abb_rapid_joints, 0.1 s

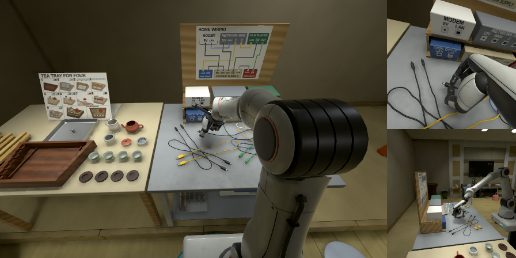R joints -2 11 113 2 27 14, 653 82 51, -3 34 -94, 94 -31 -15, 0, tips 25 52 154, 26 80 156, 9 63 90, -14 60 81, -31 59 73. Torso joints 378. Base. Head -2 42. Camera 25 154 651, 74 -3 -67, -3 -100 0
MoveAbsJ [-2.1,11.2,112.9,2.4,27.1,13.6], vmax, fine, tool0;
g_MoveTo 0.0;
Set_thumb [24.7,51.9,153.8];
Set_index [25.8,80.3,156.1];
Set_middle [9.1,63.1,89.8];
Set_ring [-14.2,59.6,80.8];
Set_little [-30.8,59.1,73.1];
Set_torso [377.7];
Set_base [0.0,0.0,0.0];
Set_head [-2.0,41.9];

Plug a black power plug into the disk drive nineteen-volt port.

MoveAbsJ [-4.1,10.1,111.4,-11.0,32.6,32.5], vmax, fine, tool0;
Set_thumb [25.5,58.1,151.8];
Set_index [26.9,74.0,153.2];
Set_middle [9.1,63.0,89.7];
Set_ring [-14.3,60.7,79.4];
Set_little [-30.8,59.1,72.4];
